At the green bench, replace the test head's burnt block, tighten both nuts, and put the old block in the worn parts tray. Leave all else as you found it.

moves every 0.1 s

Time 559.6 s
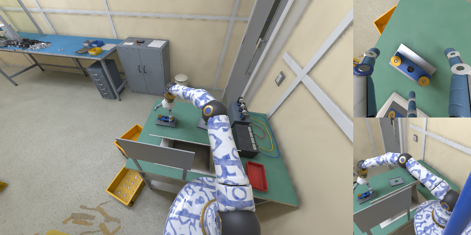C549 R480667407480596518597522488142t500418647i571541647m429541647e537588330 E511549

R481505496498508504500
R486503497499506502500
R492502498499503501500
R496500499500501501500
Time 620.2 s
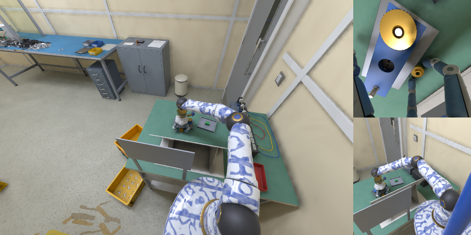C549 R509688387500600501493501400107t500384624i530518647m470517647e567604331 E511549

Rt500498498
Rt500498498
R500501500t500498498
hold
hold
hold
Rt500499499i499499499m501500500
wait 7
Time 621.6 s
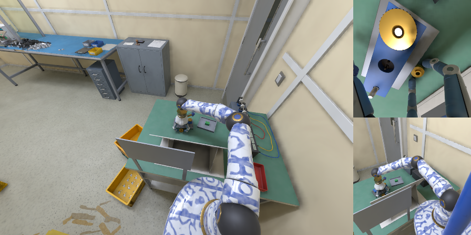C549 R509689387500600501493501400107t500381620i528516646m471517646e567604331 E511549

hold
Ri499499500
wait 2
Ri499499500
hold
Ri499500500
Ri499500500
hold
Ri499499500
hold
Ri499499500
hold
Ri499500500
Ri499500500
hold
Ri499499500
hold
Ri499499500
hold
Ri499500500
hold
Ri499499500
hold
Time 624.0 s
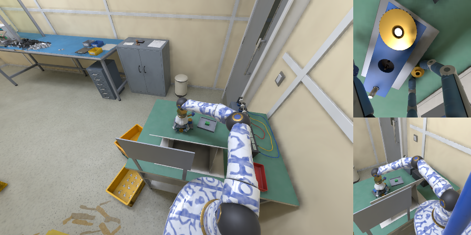C549 R509689387500600501493501400104t500381620i523513646m471517646e567604331 E511549

Ri499499500
hold
Ri497499501
hold
Ri497499501
Ri497499501
Ri497498501
hold
Ri497498500
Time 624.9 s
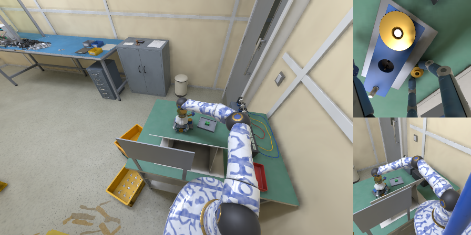C549 R510688387500600501493501400102t500381620i521512648m471517647e567604331 E511549

Ri500500499m503498501
Ri499500499
Rm503498501
Rm503498501
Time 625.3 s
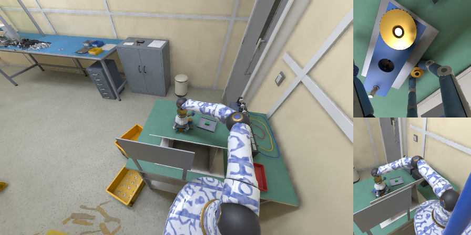C549 R509688387500600501493501400100t500381620i521512647m474516647e567604331 E511549

hold
Ri499499499m502497501
hold
hold
hold
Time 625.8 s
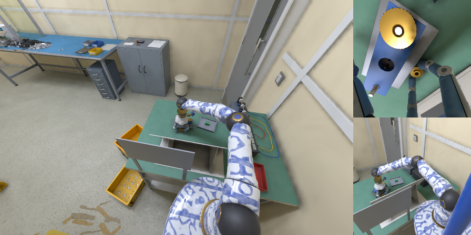C549 R509688387499600501493501400099t500381620i520511647m475515648e567604331 E511549

hold
R501499500
R501496499
R500493498
R500490497
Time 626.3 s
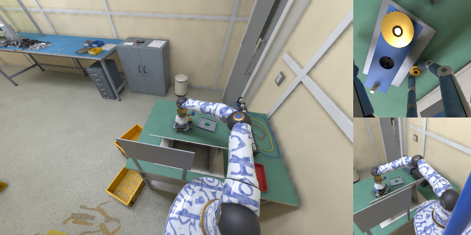C549 R509686386500600501493501400097t500381620i520511646m476513649e567603331 E511549

R500489497
R499489498
R499492499
hold
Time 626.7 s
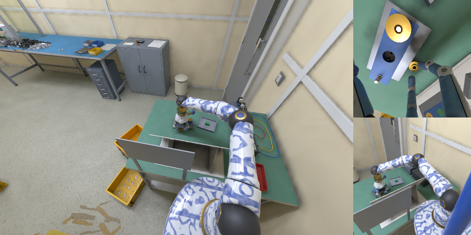C549 R509682385500600501493501400097t500381620i520511646m476513649e568600330 E511549

hold
hold
Rt500501501
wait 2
Ri509505500m496503498
Rm495504498
Ri508505500
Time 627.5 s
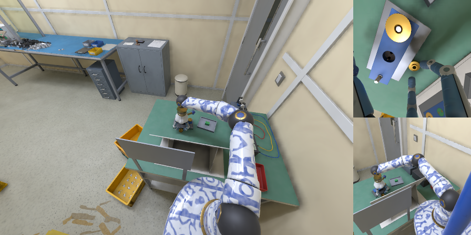C549 R509682385500600501493501400102t500382622i526515646m473515647e568600330 E511549

hold
hold
hold
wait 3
R499508503
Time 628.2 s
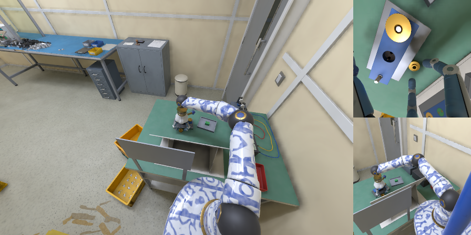C549 R509682385500600501493501400108t500382622i530517647m471517647e568600330 E511549

R498516505
R498515504
R500510502e500508501
R500505500e501507501
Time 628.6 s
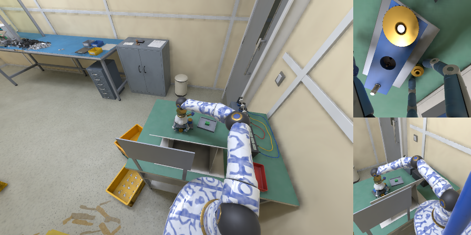C549 R509688387500600501493501400108t500382622i530517647m471517647e566604331 E511549

Re501503500
hold
Rm499501500
Ri499500501m499501501
Rm498501501
Ri491495501m508495501
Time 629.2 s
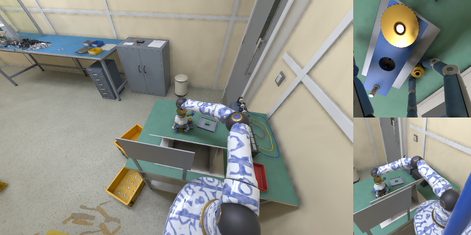C549 R509688387500600501493501400108t500382622i529517647m471517647e566604331 E511549

Ri493496502m507496502
Ri493496502
Ri492496501m507496501
Ri491495499m508495500
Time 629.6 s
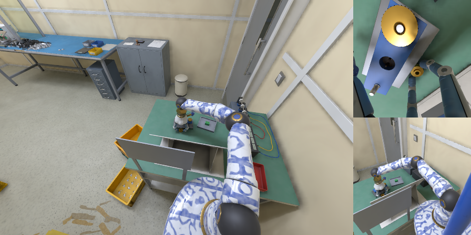C549 R509688387500600501493501400098t500382622i523514649m477513649e566604331 E511549

Rm507496499
Ri495497499
R500503501m503498500
Ri495499499
Ri496499499
hold
Rm502498499
hold
Rm501498500
R500501500i497499500
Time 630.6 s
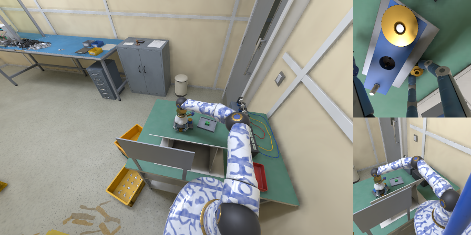C549 R509688387500600501493501400094t500382622i521512649m480512649e566604331 E511549

R500498498
R500495497
R500492496i495499500m503499500
R500490496m504498500
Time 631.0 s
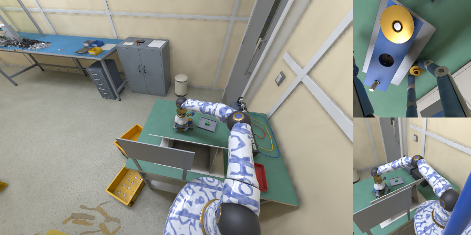C549 R509686385500600501493501400094t500382622i521511650m479510650e567602331 E511549

R500490496i495499500m505498500
R500493498
Ri495498499m506498499
R500499500i495498499
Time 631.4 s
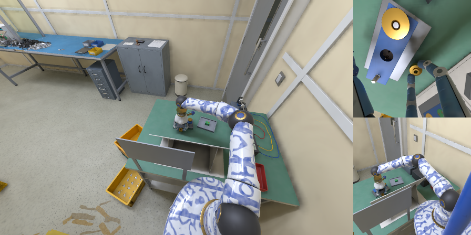C549 R509683384500600501493501400093t500382621i520511651m479509651e568600330 E511549

hold
hold
R500488498
R502477496500501500500
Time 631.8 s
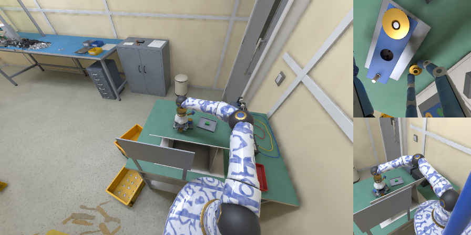C549 R509681384500600501493501400093t500382621i521510652m480509651e568599330 E511549

R508476492501507499500
R516481491502515497500e513482491
R524488490504522496500e516482489
R530495490505526495500e517482487
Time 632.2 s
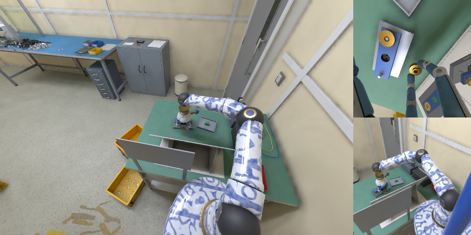C549 R515673381504600505473506404093t500382621i520510652m480509651e573591326 E511549

R533499489505528495500e515482487
R534500490506529496500e515483487
R533500490507529496500e513483486
R533500490507528495500e510484487
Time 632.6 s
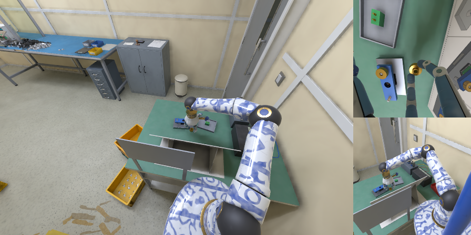C549 R530673377513599511437517425093t500382621i520510652m480509651e580584320 E511549

R531500491505527495500
R529501491503525494500
R524502493501523493500
R520502494500521492500
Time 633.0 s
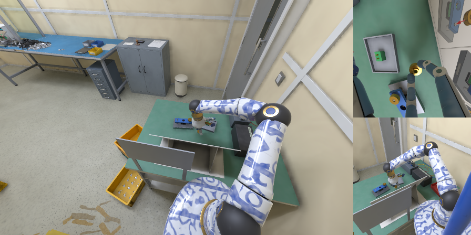C549 R543674373526596509415527455093t500382621i520510652m480508651e581579317 E511549

R519502495499519491500
R519502496500518491500e492503506
R519504496501518490500e493506507
R520505496501518490500
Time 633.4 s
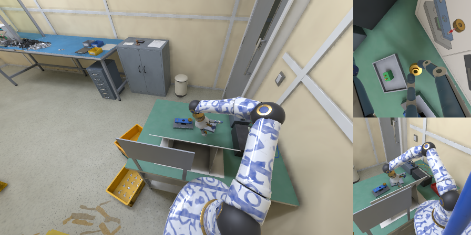C549 R552675371540592500410539480093t500382621i520510652m480509651e578580319 E511549

R519504496501518490500
R519502495502517489500
R518503494503517488500
R517503495504516488500
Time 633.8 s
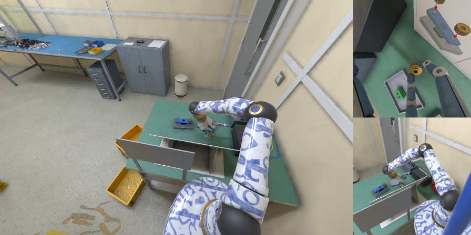C549 R561676368552585491415553505093t500382621i520510652m480509651e574581322 E511549

R513505496503513488500
R510507497501509488500
R504510498499504487500
R499511500498501487500e480521514
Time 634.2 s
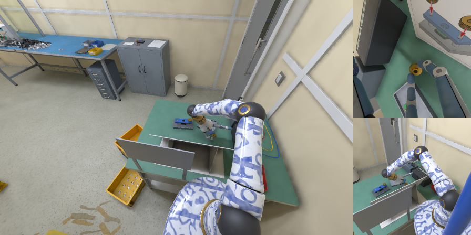C549 R566679367565574484428567517093t500382621i520510652m480509651e567586326 E511549

R497511501498500489500
R498511500498500491500
R499510500
R499509500
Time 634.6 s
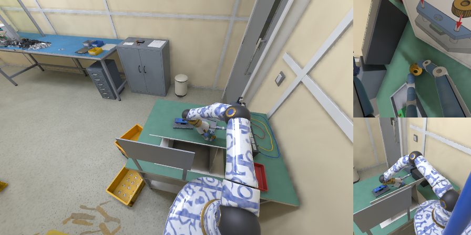C549 R565683367574565482437576516093t500382621i520510652m480509651e561593330 E511549

R500506500
hold
hold
hold
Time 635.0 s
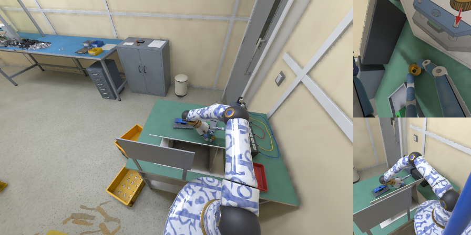C549 R565685367574565483437576516092t500382621i521509651m480507651e561594330 E511549

hold
R497501500t500499499i494499499
R495501501i493498499
R494501502i493498499
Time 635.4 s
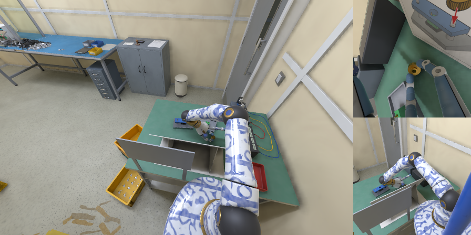C549 R564685367574565483437576516092t500381621i520508652m480506651e560594331 E511549

R494501502i492498499
R494501502
R494501501m506501499
R494501501
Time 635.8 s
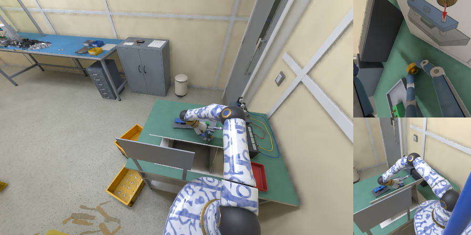C549 R561685368574565483437576516092t500381621i519506652m479507651e558595331 E511549

R495501501
R494501502
R494500502
R494499501
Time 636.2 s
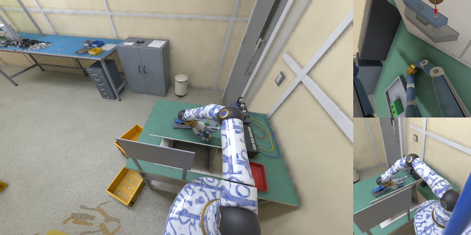C549 R559686369574565483437576516091t500381621i519506652m479507652e556596332 E511549

R494499501
R495500501
R495501501
R495501501
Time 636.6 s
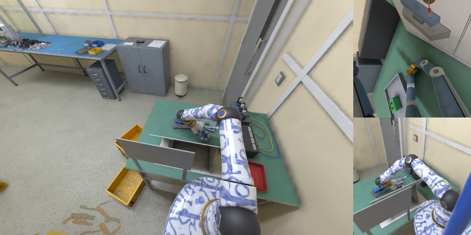C549 R557686369574565483437576516092t500381620i519506652m479508652e554597332 E511549

R495500502
R495500502
R495500501
R495500500
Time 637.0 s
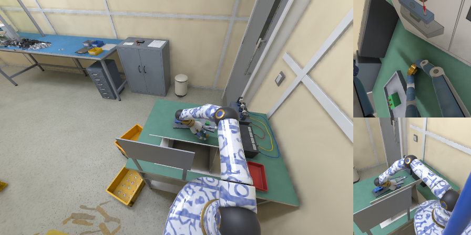C549 R554686370574565483437576516092t500381620i519506652m479508652e552598332 E511549

R496500500
R496500500e500504501
R496500501
hold
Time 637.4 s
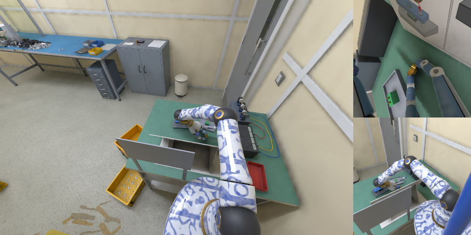C549 R553686370574565483437576516092t500381620i519506652m479508652e552599333 E511549

hold
hold
R498500500
R495500501
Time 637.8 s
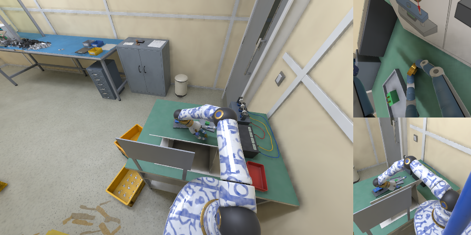C549 R552686370574565483437576516092t500381620i519506652m479508652e551599333 E511549

R494500501
R495501501
R495501501
R495500501
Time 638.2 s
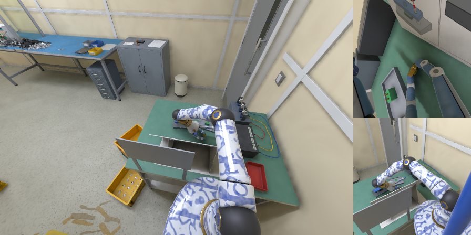C549 R550686371574565483437576516092t500381620i519506652m479508652e550600333 E511549

R494500501
R494500501
R495500501
R496500501
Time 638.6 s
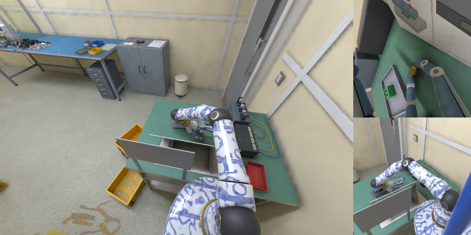C549 R547686371574565483437576516092t500381620i519506652m479508652e548601333 E511549

hold
hold
R499499500
hold
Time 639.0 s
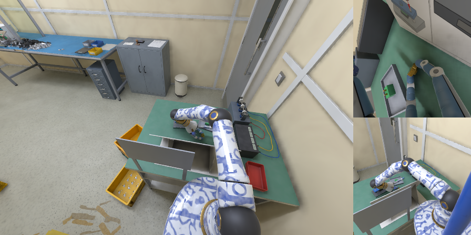C549 R547686371574565483437576516092t500381620i519506652m479508652e547601333 E511549

hold
hold
R501500500t500503503i493499498
Ri492498498
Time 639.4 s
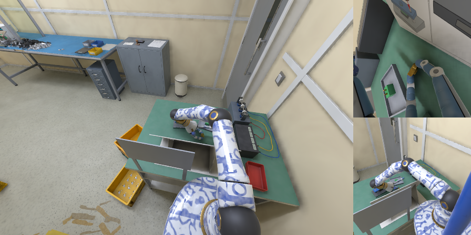C549 R547686371574565483437576516091t500382621i519506652m479508652e547601333 E511549

hold
R500500500t500499499
hold
hold
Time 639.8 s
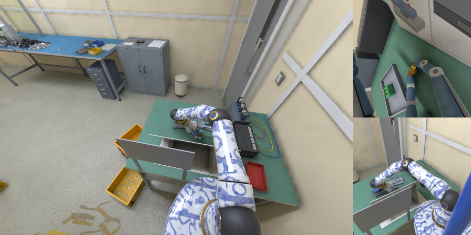C549 R547686371574565483437576516090t500384623i519505652m479508652e547601333 E511549

Rt500534523i515509501m487507501
Ri513508500m485509500
Rt500531518i510509499m490508498
Rt500522506i509510497m492511497
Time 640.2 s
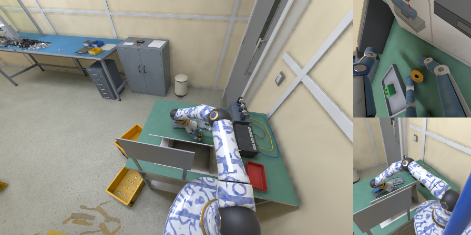C549 R547686371574565483437576516081t500416646i528510652m470511651e547601334 E511549

Rt500518503i508511497m493513497
Rt500516501i509513498m493515499
Rt500516498i507513501m495514501
Rt500512498i501509504m502510504
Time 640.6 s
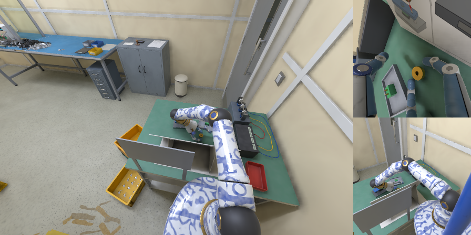C549 R547686371574565483437576516073t500439648i533515648m468516647e547601334 E511549

Ri491502503m510504503
hold
hold
hold
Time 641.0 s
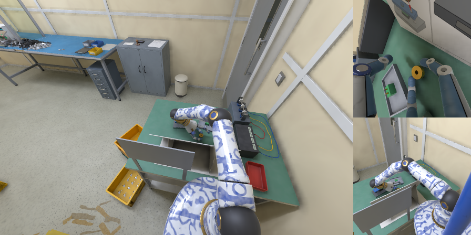C549 R547686371574565483437576516059t500446646i526513651m475514650e547600333 E511549

R501489499t500503500i502503496m498502497
R500474500500501500500t500509500
R499458501505504500500t500512500e499467492
R498451502511509501500t500512500e500460488
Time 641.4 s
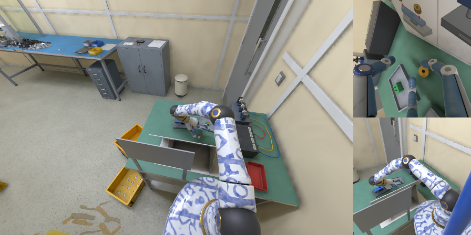C549 R547676371574565483437575520056t500454647i527516647m474516647e547592331 E511549

R496460505521519502500t500512500e502468489
R494476509528527502500t500502500i499499500m500499500e503481492
R492489512531531503500t500509498i486492495m513492495e502489496
R492496511531533503500t500502500i500501500m499500500e502492497
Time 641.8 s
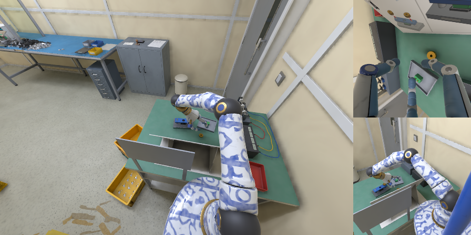C549 R544664375565574485451557566046t500463646i525514646m475514646e548582327 E511549

R492500511530534504500t500504501i503502501e502494498
R492500512528535504500t500502501m493504502e503495497
R493500511527536504500t500502500e503495497
R493500510526537505500e504494497
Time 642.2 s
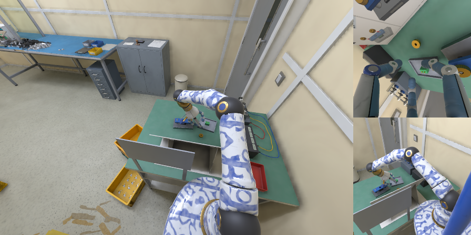C549 R540664379554583487494519598047t500468647i527516647m473515647e549580327 E511549

R492499510524538505500e504494496
R492498511523538506500e504494497
R492499512522539506500
R492500511520540506500
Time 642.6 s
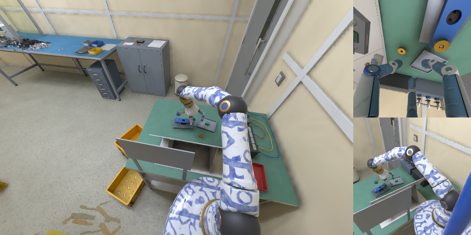C549 R536664384540591491549487586048t500468647i527516647m472516647e550578326 E511549

R492500511518541507500
R493499511517541507500
R493499511515542507500e506498498
R492499511514542508500e506499499
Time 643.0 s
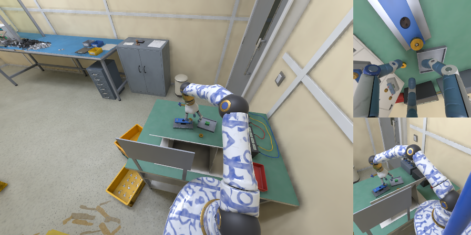C549 R532665388526596493590478537048t500468647i527516647m472516647e551577325 E511549

R493500511512543508500e505499499
R493499510510543509500
R492500510508543509500
R493500511507542509500
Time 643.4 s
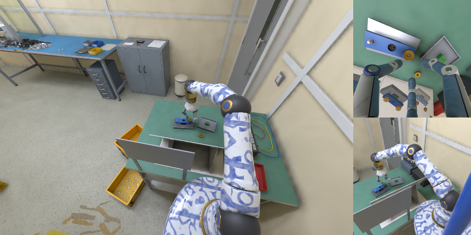C549 R527665393511599497595489472048t500468647i527516647m472516647e552577325 E511549

R494500509505536508500
R496499507503527506500
R497499504501515504500
hold
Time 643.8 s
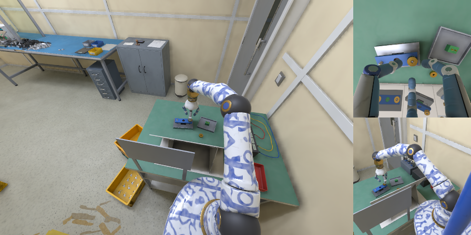C549 R525665397501600499576499436048t500468647i527516647m472516647e552577325 E511549

hold
hold
hold
R501513498500503500500e503505502
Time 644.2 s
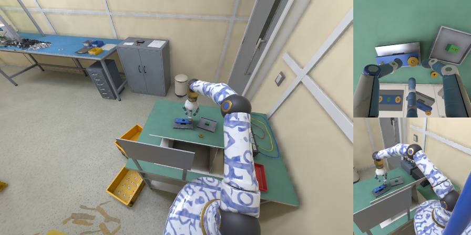C549 R525665397500600499576499435048t500468647i527516647m472516647e552577325 E511549

R502526497500506500500e503509504
R502526499500505500500e502510504
R501518500
R500509500
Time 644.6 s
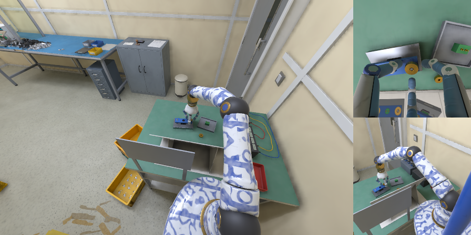C549 R526675396500600499572499431048t500468647i527516647m472516647e553580326 E511549

hold
hold
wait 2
Rt500505500i495497500m505498500
R499500500500498500500
